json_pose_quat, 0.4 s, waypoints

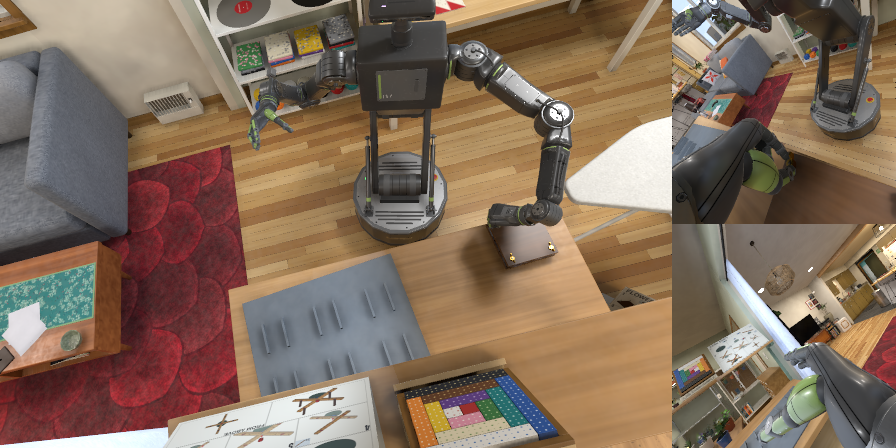R 318 -399 1210, 79 61 -8, 60 -73 32, 96, tips 15 -12 123, 21 106 124, 4 106 125, -13 107 122, -28 104 102. L 483 324 916, 1 0 -100, 43 90 1, 2, tips 16 -35 124, 16 -60 125, 7 -44 66, -10 -42 59, -22 -41 53. Base. Camera 1061 -11 2226, -39 -15 -91, -7 99 -14
{"right": {"position": [0.318, -0.399, 1.210], "rotation": [0.113, -0.646, -0.348, -0.670], "gripper": 0.096, "thumb": [0.015, -0.012, 0.123], "index": [0.021, 0.106, 0.124], "middle": [0.004, 0.106, 0.125], "ring": [-0.013, 0.107, 0.122], "little": [-0.028, 0.104, 0.102]}, "left": {"position": [0.483, 0.324, 0.916], "rotation": [0.003, 0.221, 0.975, 0.003], "gripper": 0.002, "thumb": [0.016, -0.035, 0.124], "index": [0.016, -0.060, 0.125], "middle": [0.007, -0.044, 0.066], "ring": [-0.010, -0.042, 0.059], "little": [-0.022, -0.041, 0.053]}, "base": [0.000, 0.000, 0.000]}

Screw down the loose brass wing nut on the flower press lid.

{"right": {"position": [0.316, -0.397, 1.211], "rotation": [0.112, -0.645, -0.349, -0.670]}, "left": {"position": [0.480, 0.326, 0.932], "rotation": [0.003, -0.228, 0.974, 0.000], "gripper": 0.008, "thumb": [0.015, -0.031, 0.124], "index": [0.015, -0.064, 0.125], "middle": [0.007, -0.043, 0.071], "ring": [-0.010, -0.042, 0.061], "little": [-0.022, -0.040, 0.056]}, "base": [0.000, 0.000, -0.001]}
